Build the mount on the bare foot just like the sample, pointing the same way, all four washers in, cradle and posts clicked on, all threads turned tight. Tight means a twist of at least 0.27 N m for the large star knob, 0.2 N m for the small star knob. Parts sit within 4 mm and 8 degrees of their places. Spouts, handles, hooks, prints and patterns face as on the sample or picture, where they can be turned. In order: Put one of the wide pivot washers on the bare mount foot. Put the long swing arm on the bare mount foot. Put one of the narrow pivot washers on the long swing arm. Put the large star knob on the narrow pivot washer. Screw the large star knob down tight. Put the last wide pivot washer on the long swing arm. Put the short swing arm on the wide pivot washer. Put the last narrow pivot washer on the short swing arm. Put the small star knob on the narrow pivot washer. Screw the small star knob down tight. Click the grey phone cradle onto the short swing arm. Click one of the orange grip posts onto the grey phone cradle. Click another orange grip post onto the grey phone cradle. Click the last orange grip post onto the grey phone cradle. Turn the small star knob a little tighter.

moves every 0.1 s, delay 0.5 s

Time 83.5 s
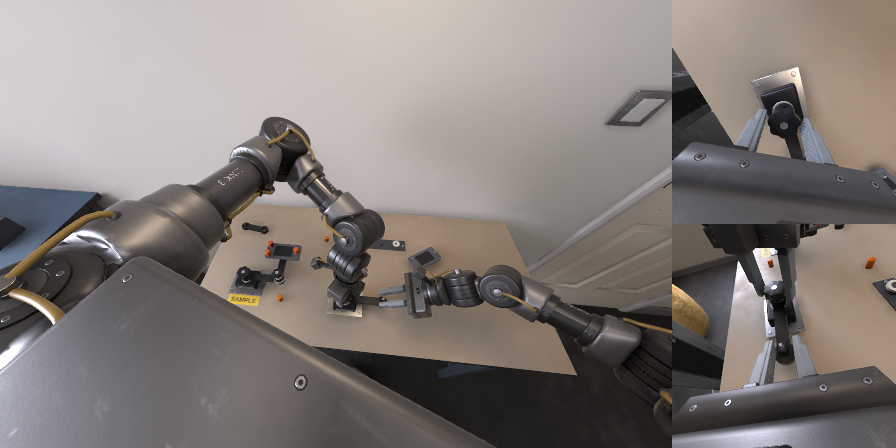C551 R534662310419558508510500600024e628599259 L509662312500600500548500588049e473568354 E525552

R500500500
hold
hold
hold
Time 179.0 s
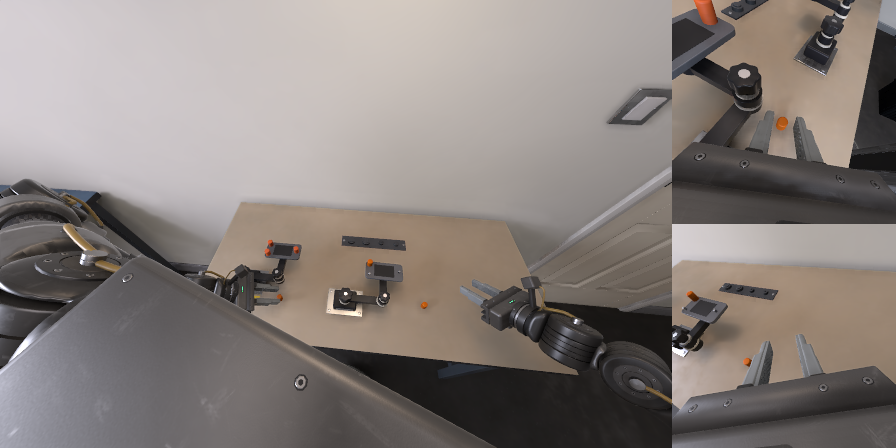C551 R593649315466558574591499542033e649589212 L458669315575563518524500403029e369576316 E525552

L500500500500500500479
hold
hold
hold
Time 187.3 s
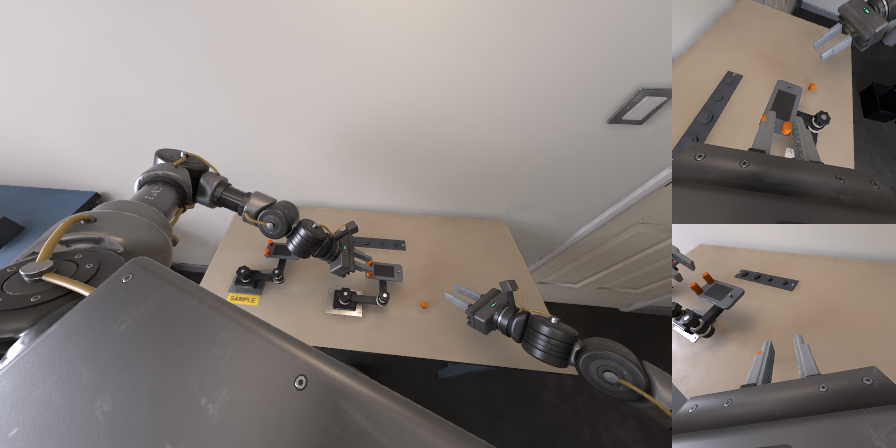C551 R581656313455559567583500556028e647593216 L526643330578563503503500400025e415581350 E525552

L479507528500489500500
L485505520501492500500
L492503511
hold
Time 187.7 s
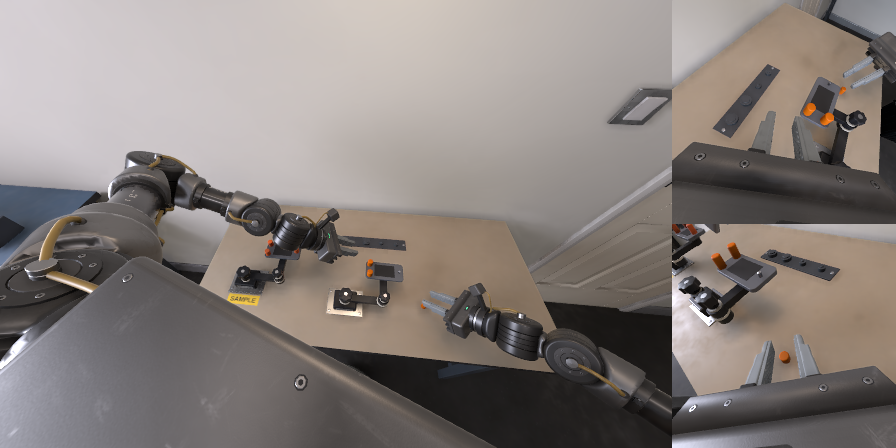C551 R568663311445560558573500569028e643599223 L514646345576562518524500403025e404580345 E525552

hold
hold
hold
R500506499
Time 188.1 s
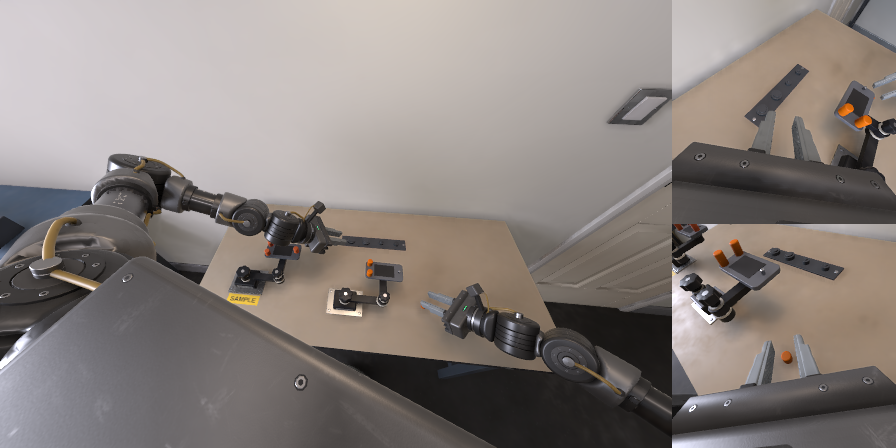C551 R568664311445561557572500569028e642600224 L506649355573562529537500407025e397579342 E525552

R499512498
R499516498
R500516499
R500514499
R500511499
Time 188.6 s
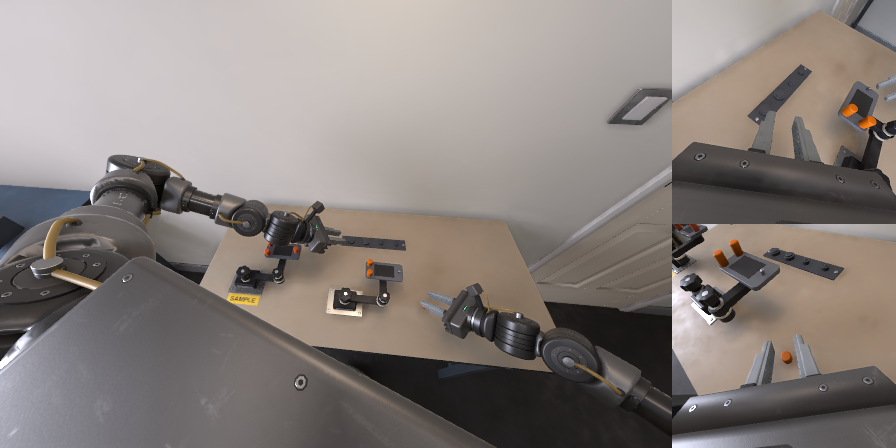C551 R568664311445561557572500569028e642600224 L506649356573562530537500407025e397579341 E525552

R500506500
hold
hold
hold
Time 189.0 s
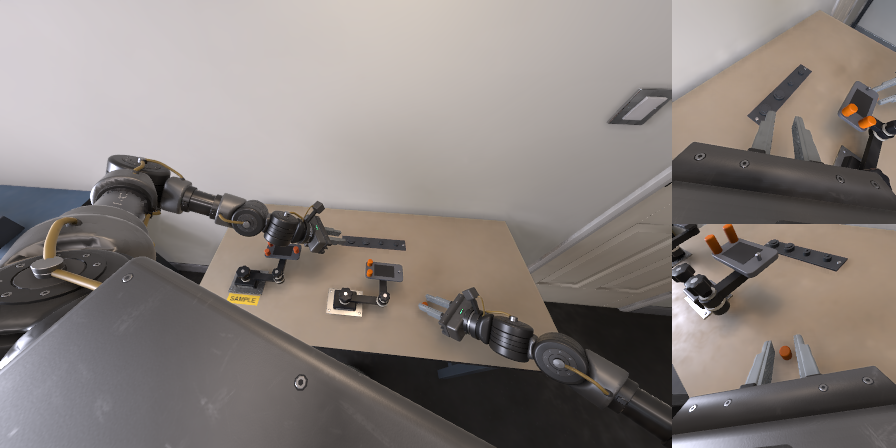C551 R567670310445561557572500569028e640603224 L506649356573562530537500407025e397579342 E525552

R499500500500500500479
hold
hold
hold
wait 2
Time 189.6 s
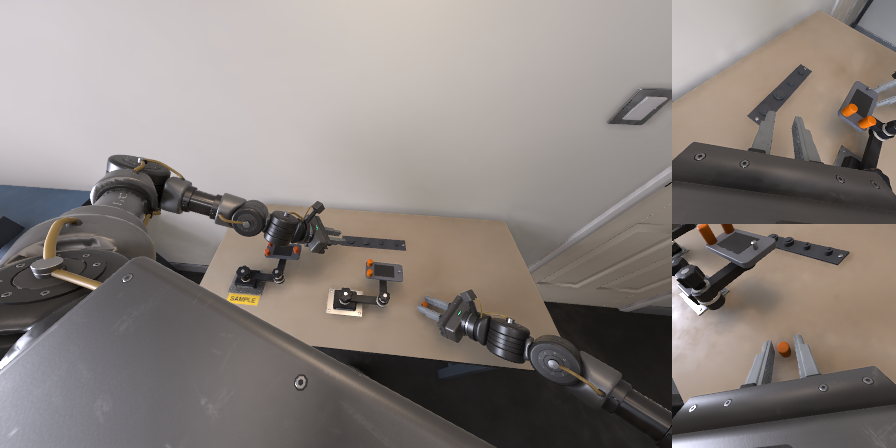C551 R567672311445561557572500569028e640604224 L506649356573562530537500407025e397579342 E525552

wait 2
R500490500
R498479502500498500500
R491465508500494500500
R484457515500488500500
R477453521500484500500
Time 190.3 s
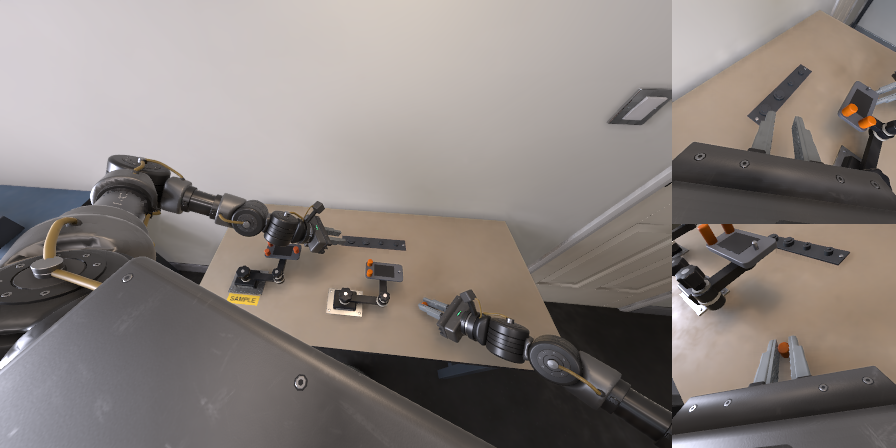C551 R567672311445560557572500569015e640604224 L506649356573562530537500407025e397579342 E525552

R473454524500481500500e499473550
R471462524500479500500
R472471524500479500500
R473484522499480500500
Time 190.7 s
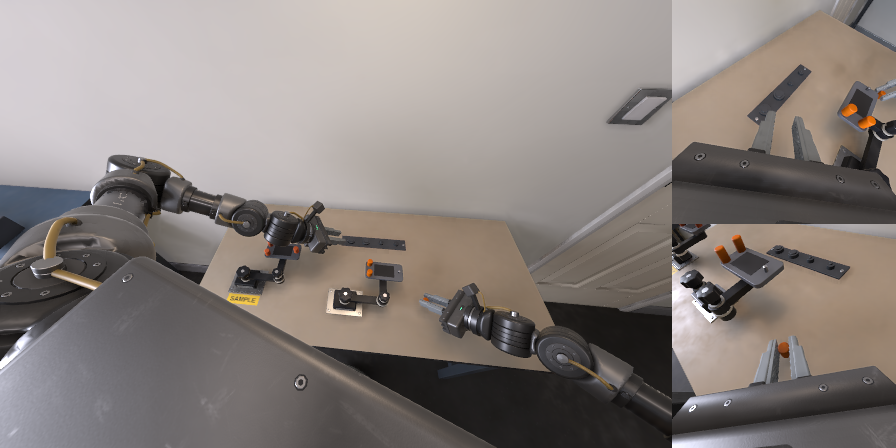C551 R565663312442560555569500573015e641601226 L506649356573562530537500407025e397579342 E525552

R475494520500481500500
R482506514500487500500
R491512507500493500500
R497511501
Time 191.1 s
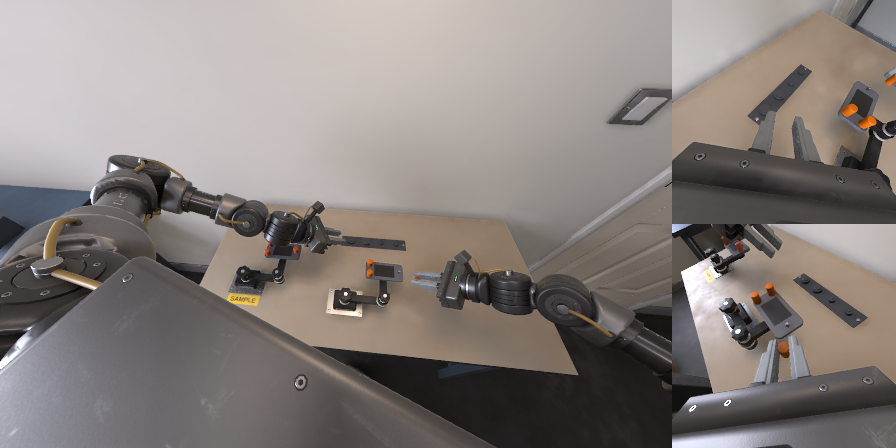C551 R554646322429560536546500589015e640590248 L506649356573562530537500407025e397579341 E525552

hold
hold
hold
hold
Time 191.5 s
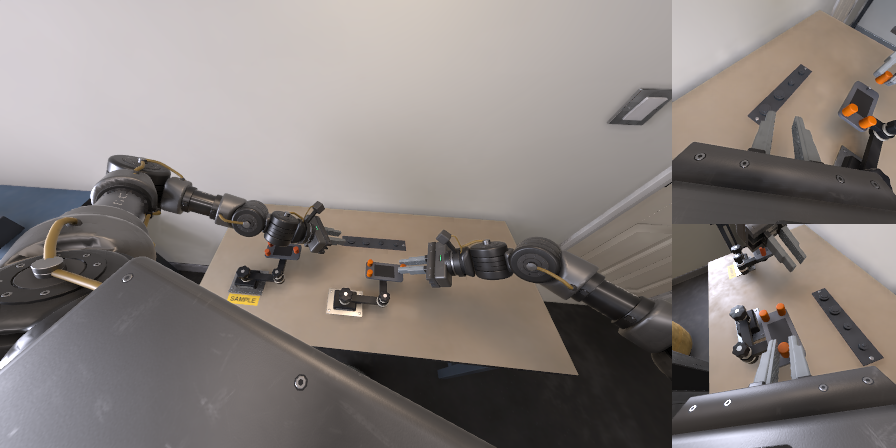C551 R547646328424560523529500596015e634588260 L506649356573562530537500407025e397579341 E525552

R500501501
R500503500500500499500
R500505500
R500505500
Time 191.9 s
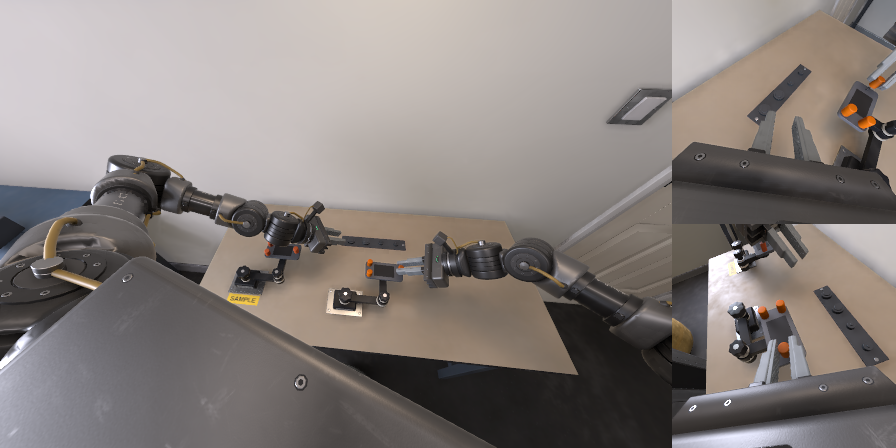C551 R547648328423560522528500596015e632589261 L506649356573562530537500407025e397579342 E525552

R500506500
R500505500
R500506500
R500506500
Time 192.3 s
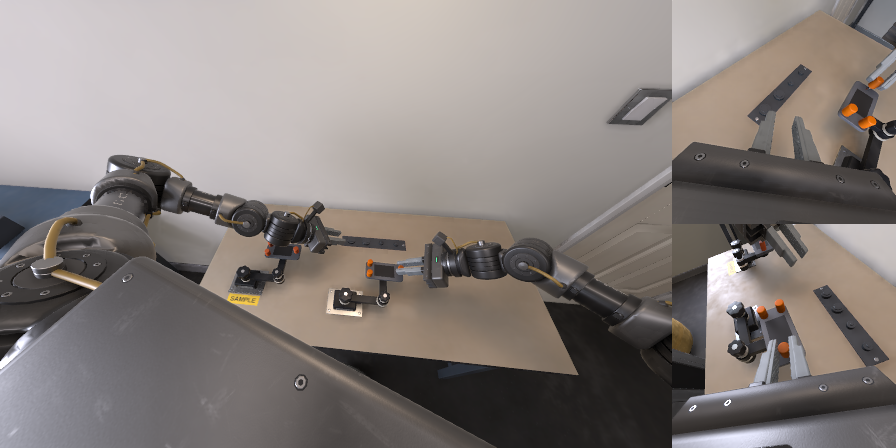C551 R547649328424561522528500596015e632589261 L506649356573562530537500407025e397579342 E525552

R500506500
R500507500
R500508500499500499500
R500510500499500498500
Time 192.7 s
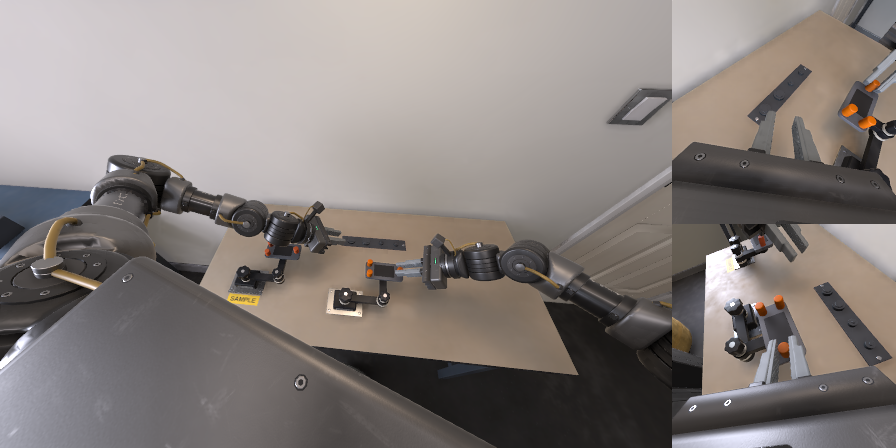C551 R547651328424561522528500596015e631590261 L506649356573562530537500407025e397579342 E525552

hold
R500510499
hold
hold
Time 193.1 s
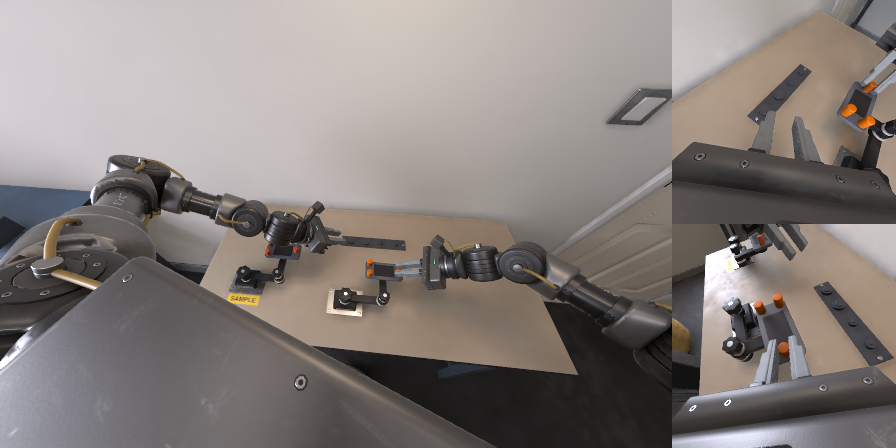C551 R547652329423560522528500596015e631591262 L506649356573562530537500407025e397579342 E525552

R501507499
R501504499 L500500501
R501501499500500499500
R500498499
hold
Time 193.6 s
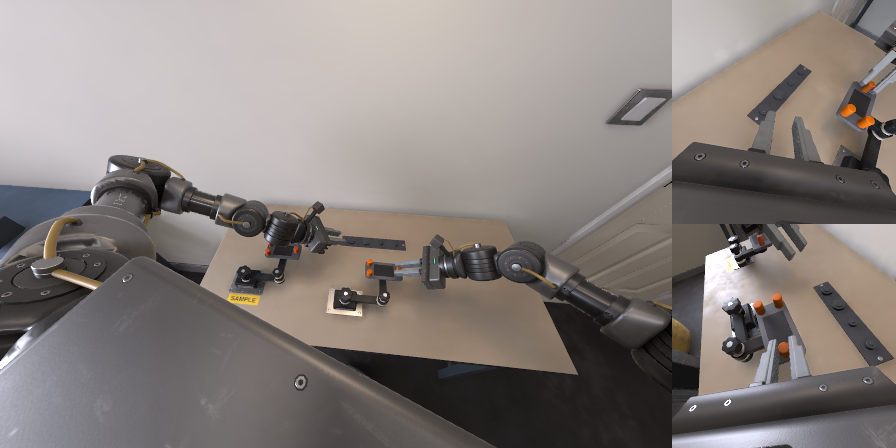C551 R547652329423560522528500596015e631591262 L506649356573562530537500407025e397579342 E525552

hold
hold
L500500494497497503528
L501501487494494506500
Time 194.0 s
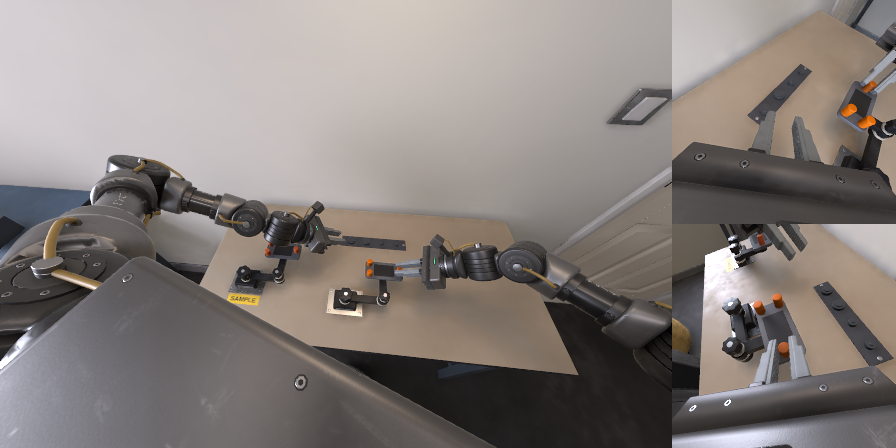C551 R547652328424561522528500596015e631591262 L506649356573562530537500407025e397579342 E525552

L503501480491492509500
L503502476490490511500
L502502474489489512500
L501502473489489513500
L501501474489489513500e561475528
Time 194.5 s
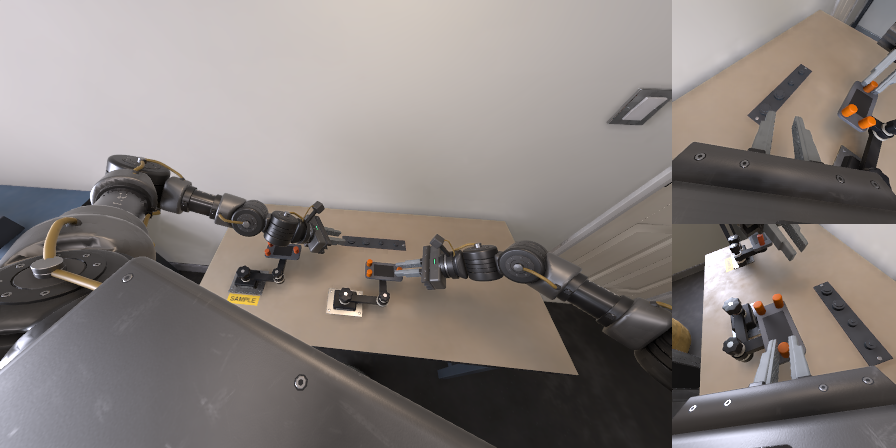C551 R546651328424561522528500596015e631590261 L506649355572563530538500408027e397579342 E525552

L502501474489489513500e572469528
L501501474489489513500e576469522
L501501473489489513500
L500501473489488514500
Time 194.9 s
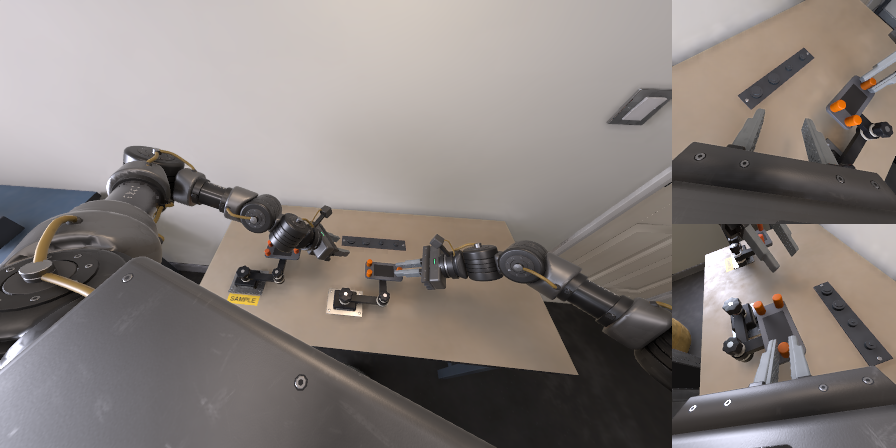C551 R546651328424561522528500596015e631591262 L507650345558576529551493415053e410575350 E525552

L500501474489488514500
L500500473489488514500
L500500472489489513500
L501500471489489513500
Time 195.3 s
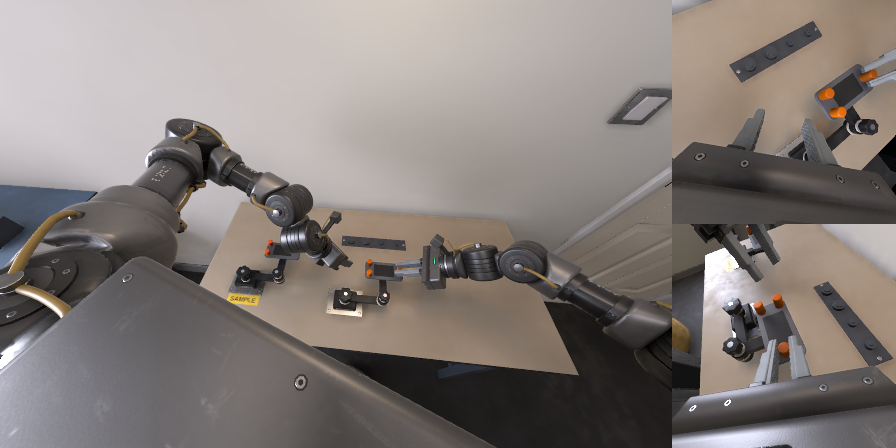C551 R546651328424561522528500596015e631590261 L507650335541588524564491424053e436565358 E525552

L501500472489489513500
L501502473490489513500
L501505476491490511500
L501511483494493507500
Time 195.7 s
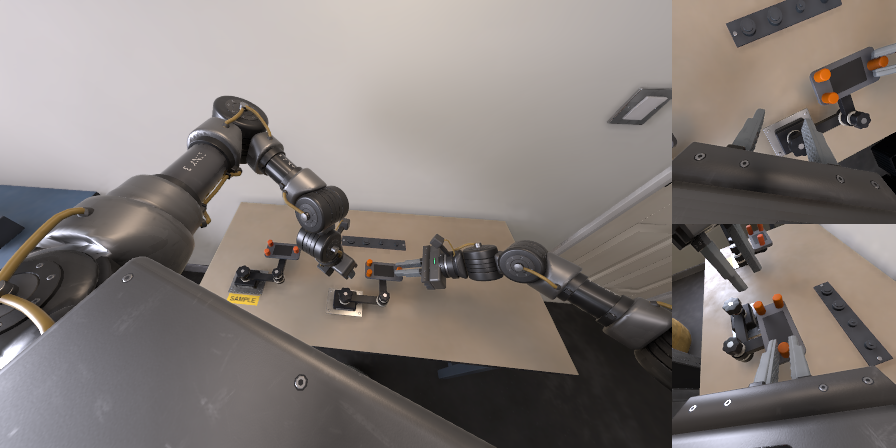C551 R546651328424561522528500596015e631590262 L508650325523596516576492436053e459557358 E525552

L500514491496497504500
R500499500 L499511497
hold
hold
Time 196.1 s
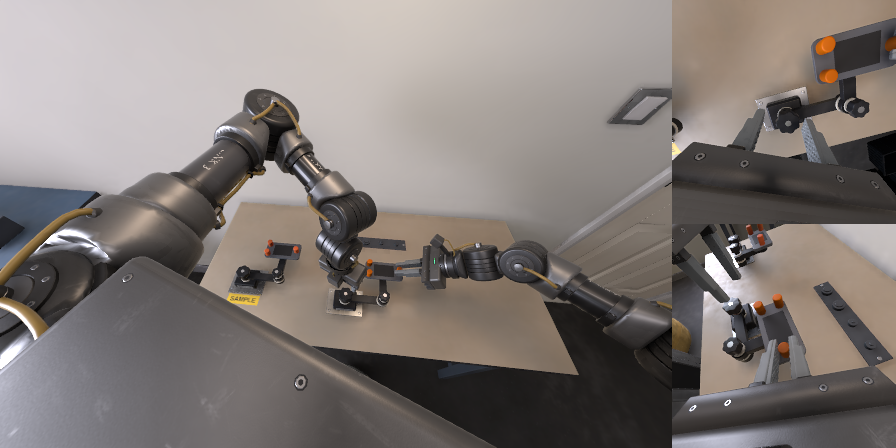C551 R546651328424561522528500596015e631590262 L508650316507600506585497447053e470555356 E525552

hold
L500506500
L500513501500499499500
L500517501
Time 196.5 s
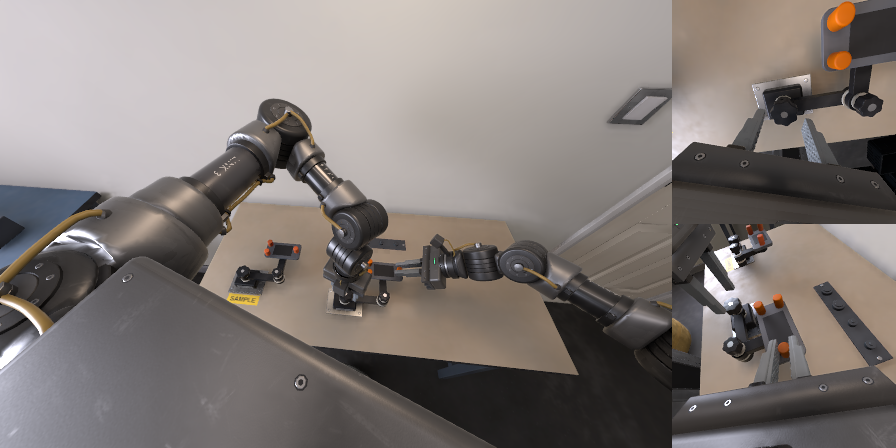C551 R546651328424561522528500596015e631590261 L508655312499600500588500452053e474559354 E525552

L501515502
L500510501
hold
hold
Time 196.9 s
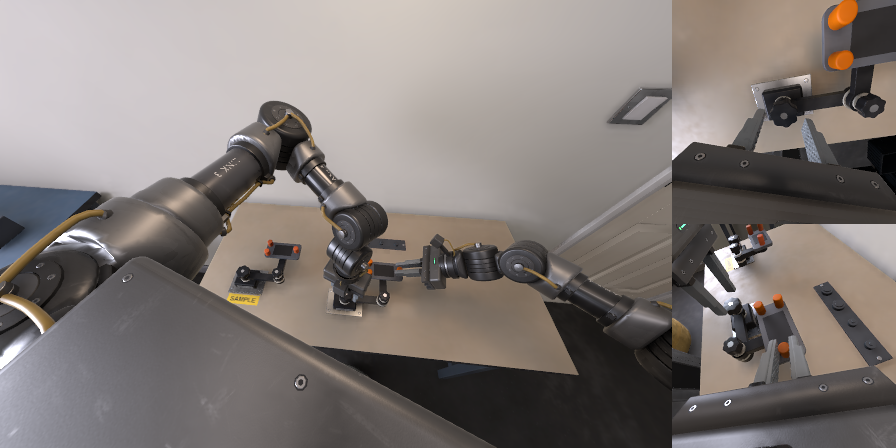C551 R546651328424561522528500596015e631590262 L508656312500600500588500452053e474560355 E525552

hold
L500500500501500500476
hold
hold
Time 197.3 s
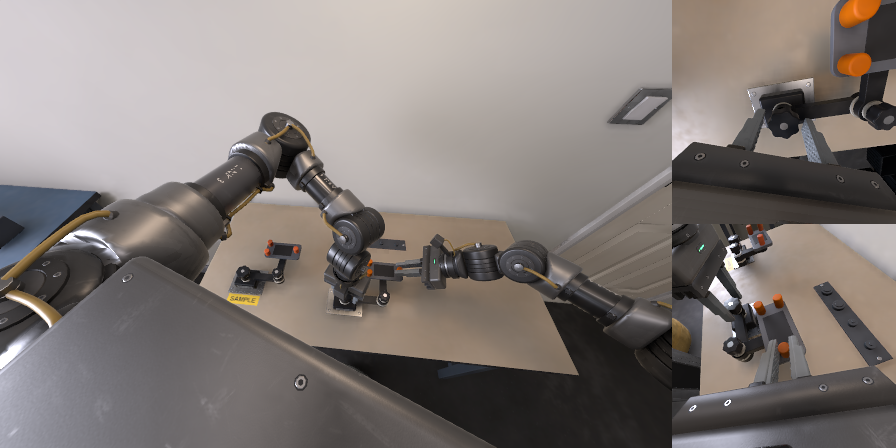C551 R546651328424561522528500596015e631590262 L508661312500600500588500453053e473565354 E525552

hold
hold
hold
hold
hold
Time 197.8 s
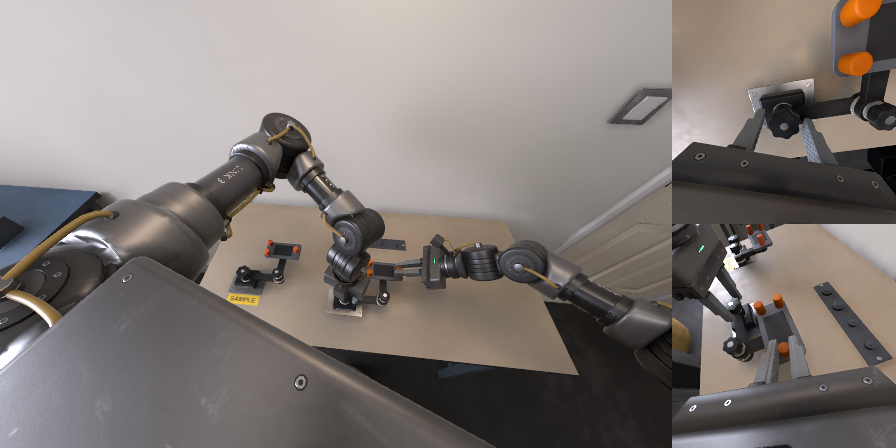C551 R546651328424561522528500596015e631590262 L508661312500600500588500453045e473565354 E525552

L500499499500514500500e502494501
L500499499500527500500
L500499499500537500500
L500499499500538500500
L500499499500538500500
L500499500500535500500
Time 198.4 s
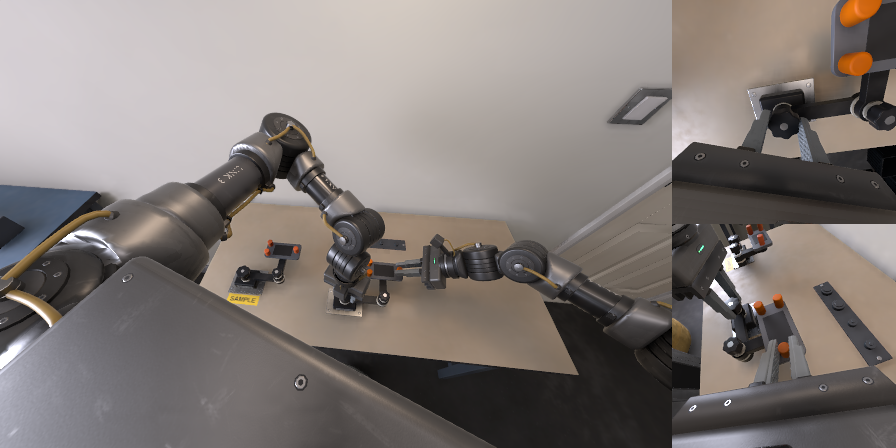C551 R546651328424561522528500596015e631590262 L508661312500600500588500452039e473565354 E525552

L501500500500524500500
L501500500500513500500
hold
hold
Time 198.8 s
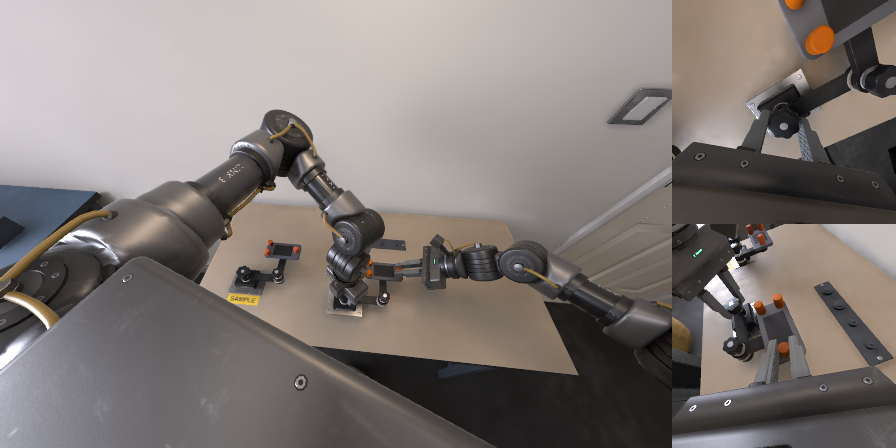C551 R546651328424561522528500596015e631590262 L508661312500600500555500417040e474564354 E525552

L500500500500503500511
hold
hold
hold
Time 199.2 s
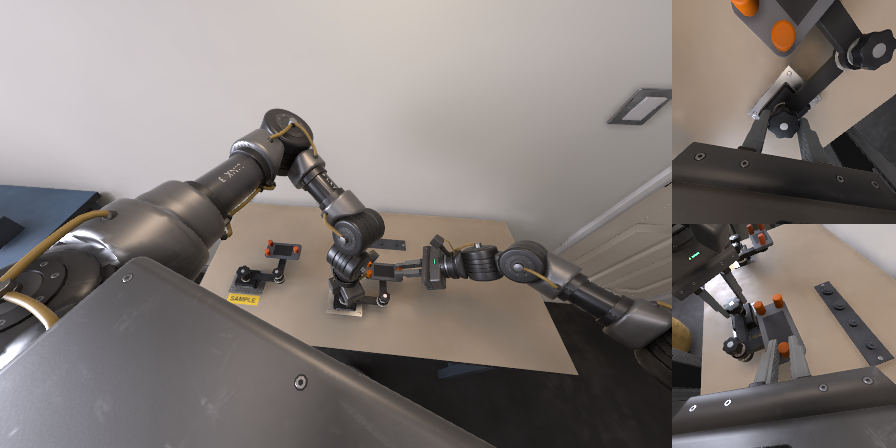C551 R546651328424561522527500596015e631590262 L509661312500600500539500408039e475563354 E525552

hold
hold
R501499501500499500500
R500499502
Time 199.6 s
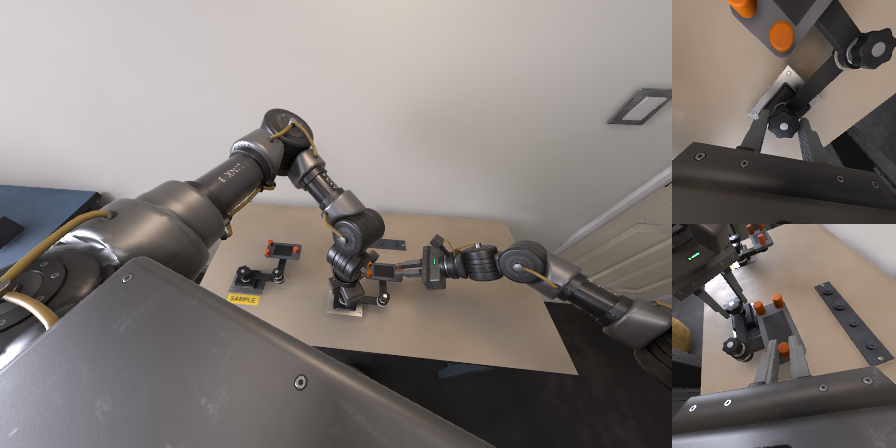C551 R546651328424561522527500596015e631590262 L509661312500600500538500407048e475563354 E525552

R499499503500498500500
R499499504500498500500
hold
hold
hold
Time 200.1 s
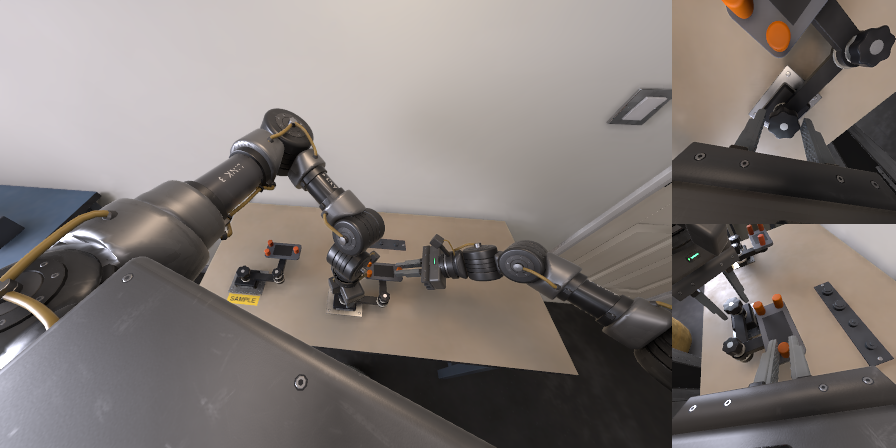C551 R546651328424561521527500596015e631590262 L509661312500600500536500407050e475563354 E525552

R501499501500500500510
hold
hold
R500501499500500500500
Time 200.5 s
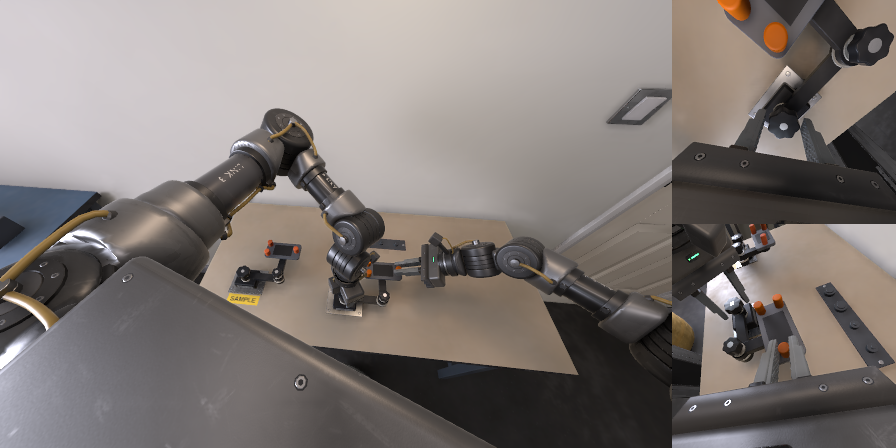C551 R546651329423561519525500597015e630590264 L508661312500600500536500407050e475563354 E525552

L500499499
hold
hold
L500500500
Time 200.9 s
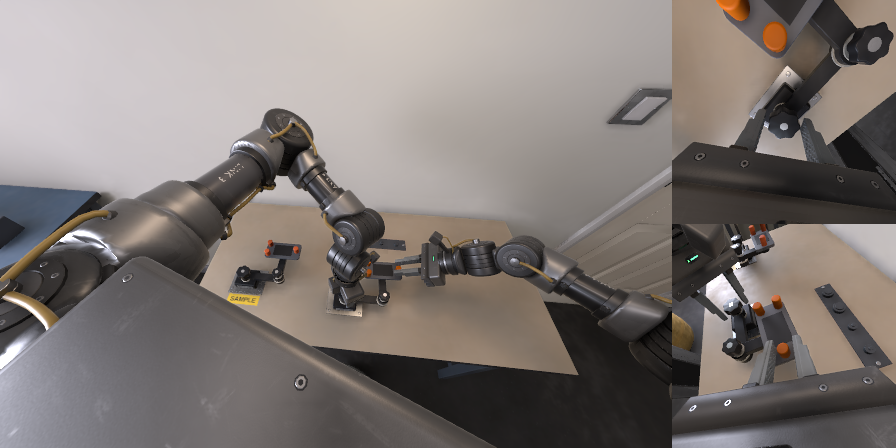C551 R546651330423561519525500597025e630589264 L508661312500600500536500407050e475563354 E525552

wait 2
R501492499500501500500 L500492500
R505485497500502500500 L502484500500499500493
R516485493500507500500 L509475499500497500500
R527493488500512500500 L518472497500493500500e515472498
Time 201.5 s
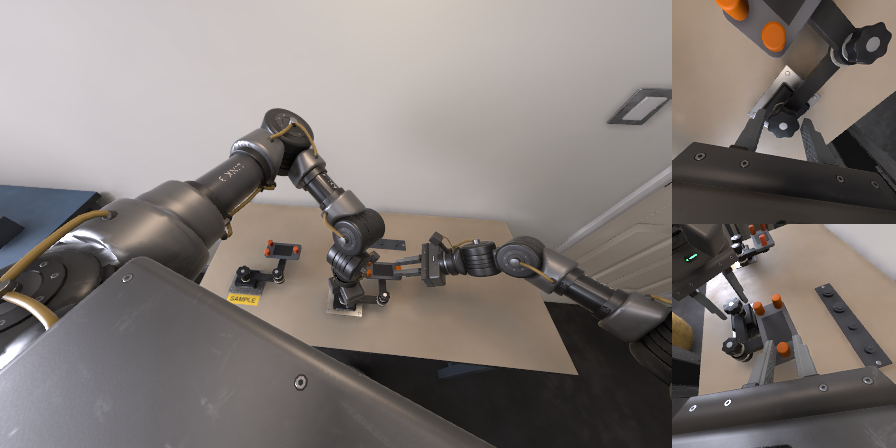C551 R546651329423561519525500597025e630590264 L509661312500600500536500407050e475563354 E525552

R538500483500517501500 L530475496500488500500
R544504480501520501500 L540482495500484500500
R547505479501521501500 L545488494500482500500
R545506480501520500500 L545491495500482500500
R535504485500516500500 L538495496500485500500
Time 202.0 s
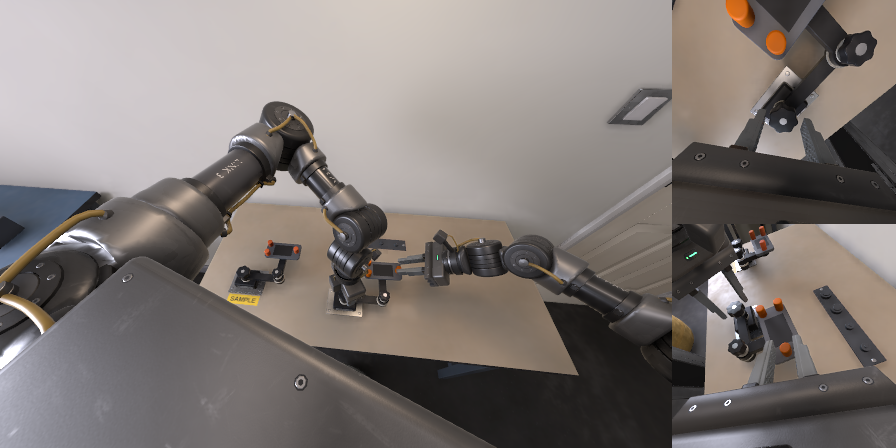C551 R550647328425561524530500595025e636588257 L511655312501600500539500408043e478556353 E525552

R524503489500511500500 L528501497500489500500
R512501495 L516508498500494500500
R505501498500502500500 L507513500500497500500
R500500501 L501511500
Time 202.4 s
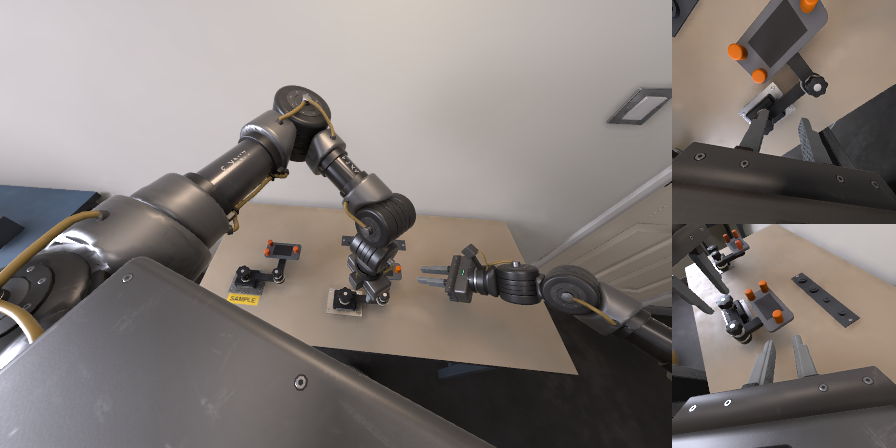C551 R564648322431560540551500586025e643590242 L523648311501600500554500416043e486552350 E525552

hold
hold
hold
L501505501500498500500
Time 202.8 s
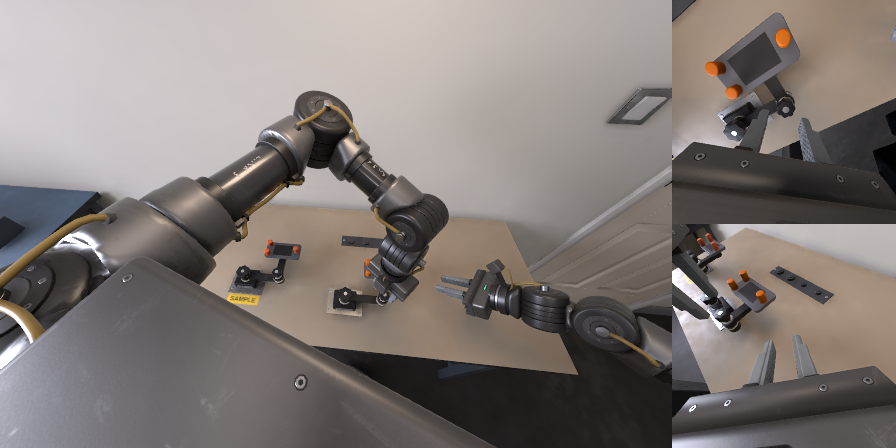C551 R575649317439560551564500577025e647589229 L535649309500600500567500426043e495554346 E525552

L501511502500496500500
L501515502500495500500
L501514502500495500500
L501509501
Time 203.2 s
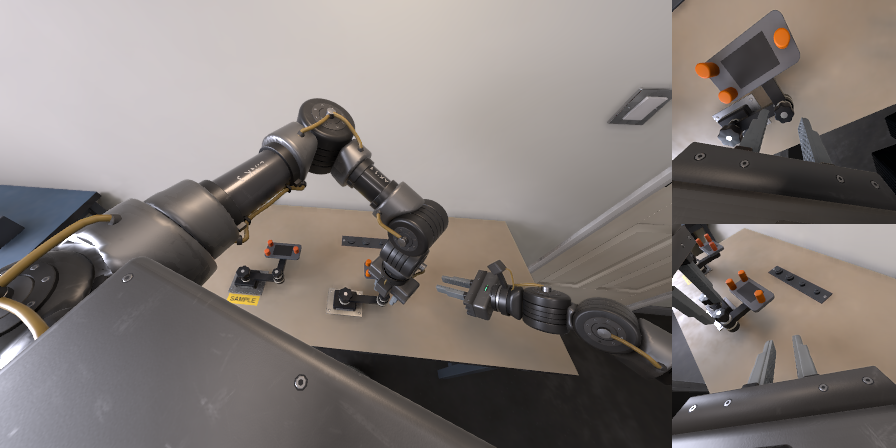C551 R575649317439560551564500577025e647589229 L535651309500600500568500426043e495555345 E525552

L500504500500498500500
hold
hold
hold
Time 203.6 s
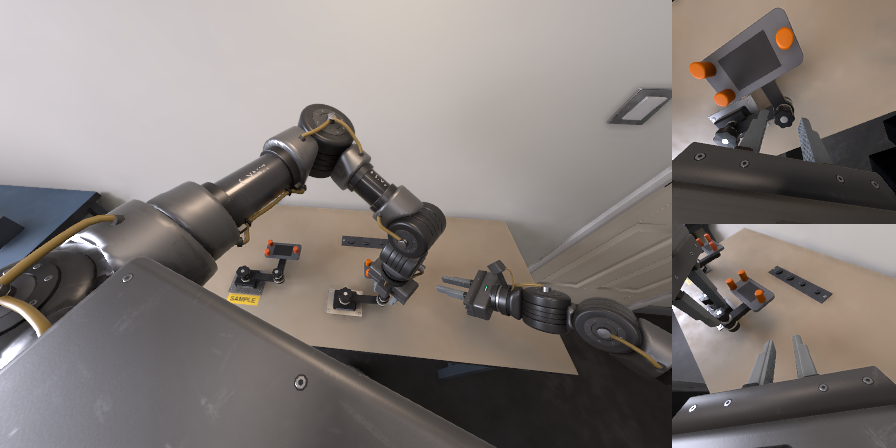C551 R575649317439560551564500577025e647589229 L536655310500600500571500430043e495559345 E525552

L500500500500500500475
hold
hold
hold
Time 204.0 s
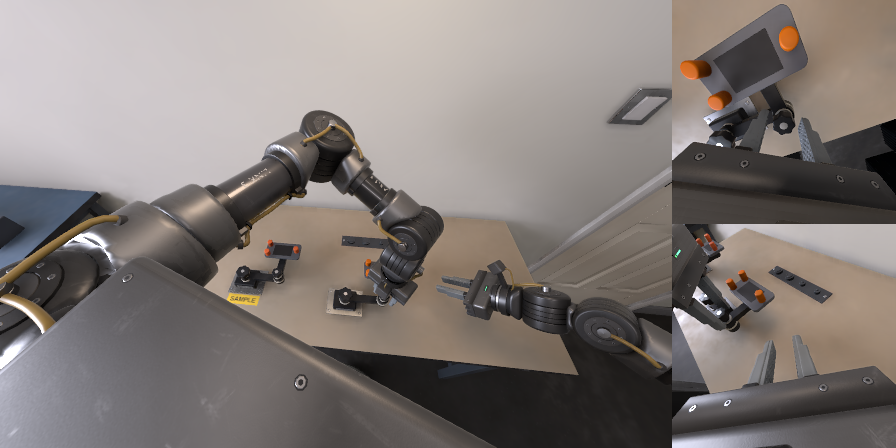C551 R575649317439560551564500577025e647589229 L536657310500600500573500432043e495560345 E525552

hold
hold
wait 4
L500500500500523499500
L500500500500546499500e502488500
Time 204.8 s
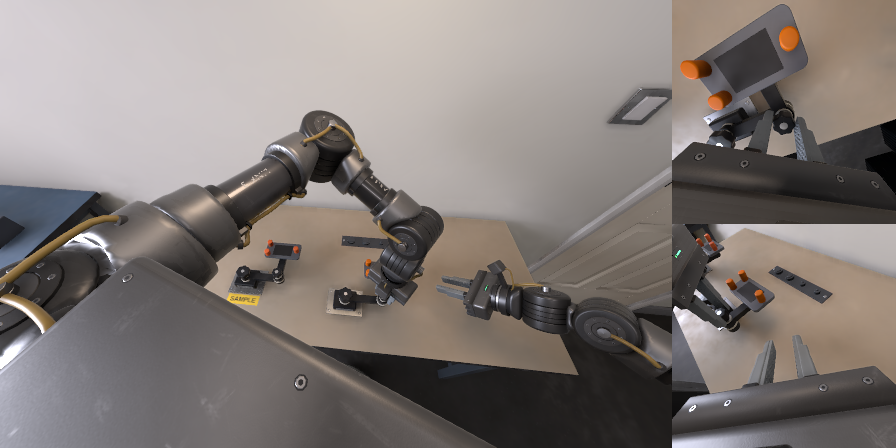C551 R575649317439560551564500577025e647589229 L536657310500600500573500432028e495560345 E525552

L500500500500561499500
L500500500500562500500
L500500500500562500500
L500500500500563500500
Re500500500 L500500500500563500500e507485496
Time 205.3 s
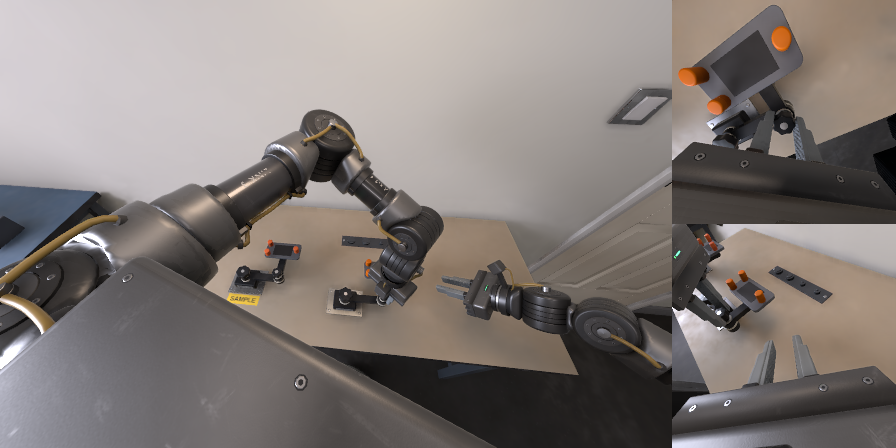C551 R575649317439560551564500577025e647589229 L536657310500600500561500420028e495560345 E525552

L500500500500563500500
L500500500500564500500
L500500500500562500500e504493497
L500500501500553500500e501500499
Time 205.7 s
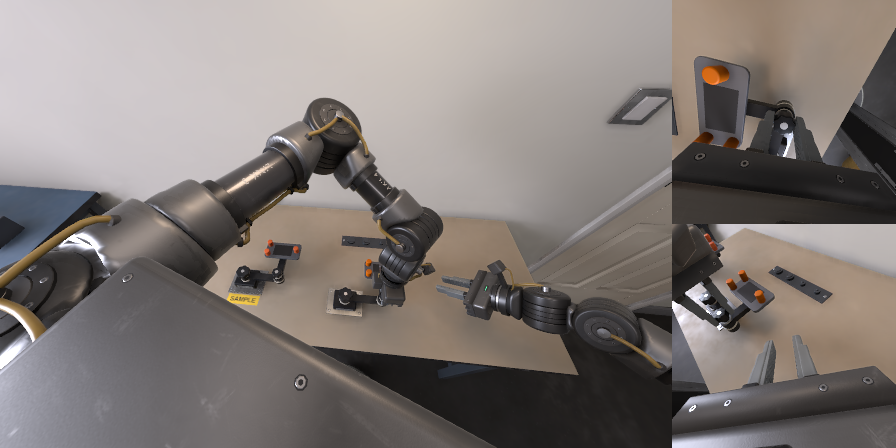C551 R575649317439560551564500577025e647589229 L536657310500600500474500403028e498553343 E525552

L500500501500541500500
L500500501500525500500
hold
hold
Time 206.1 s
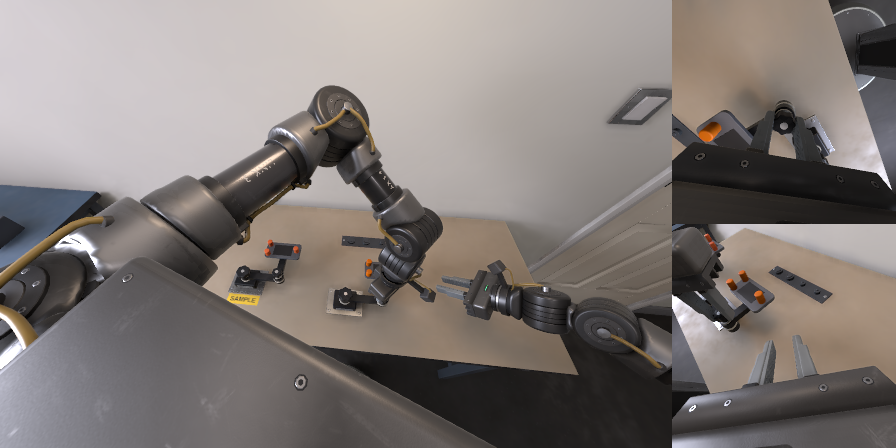C551 R575649317439560551564500577025e647589229 L536656310500600500412500453028e500548342 E525552

hold
L500500500500523500500
L500500500500542500500
L500500500501538500500
